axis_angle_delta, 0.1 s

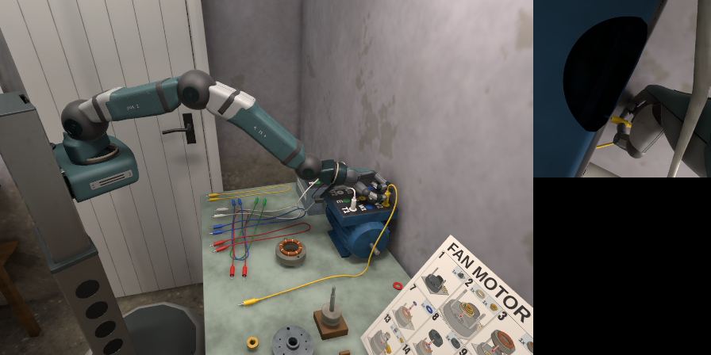R 600 -639 182, 7 -94 -33, 100 5 6, 0, tips 14 36 106, 18 56 108, 7 45 63. Base. Camera -111 -968 657, 56 67 -49, 75 -66 -3

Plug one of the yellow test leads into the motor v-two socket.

position: -0.2 -0.5 -1.3; rotation: 0.35 0.89 -0.29 1.0; thumb: 0.6 2.1 -1.4; index: 0.5 -1.8 -1.4; middle: 0.0 0.0 0.0
base: 0.0 0.0 0.0
